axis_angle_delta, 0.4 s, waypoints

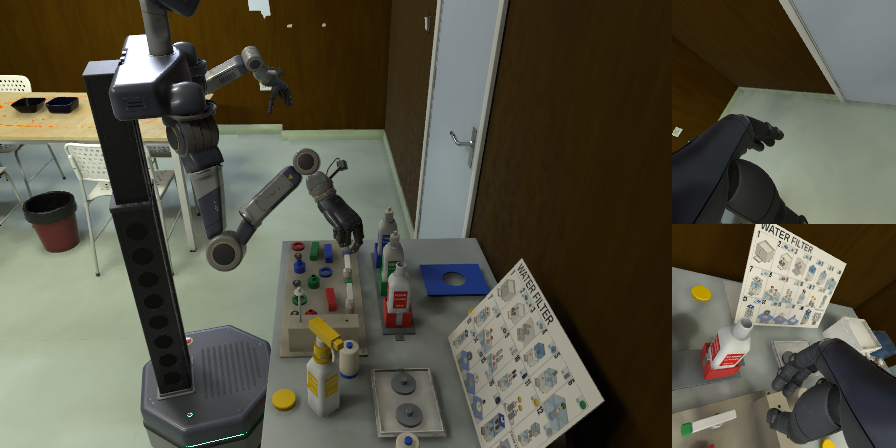R 423 -388 245, 2 -1 -100, 55 -83 2, 19, tips 15 30 125, 24 63 125, 7 64 125, -10 41 66, -22 39 59. L 412 500 313, 0 0 -100, -79 -62 0, 96, tips 15 12 123, 21 -106 124, 4 -106 125, -13 -107 122, -28 -104 102. Base. Camera 104 -1419 986, 23 82 -53, 96 -27 0

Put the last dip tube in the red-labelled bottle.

right position: -8.7 -4.3 -0.4; rotation: 0.02 0.04 -1.00 27.4; gripper: 1.9; thumb: 0.0 0.0 0.0; index: 0.0 0.0 0.1; middle: 0.0 -0.1 0.0; ring: 0.0 0.0 0.0; little: 0.1 0.0 0.0
left position: 0.0 0.0 0.0; rotation: 0.82 -0.56 0.13 0.1
base: 0.0 0.0 0.0
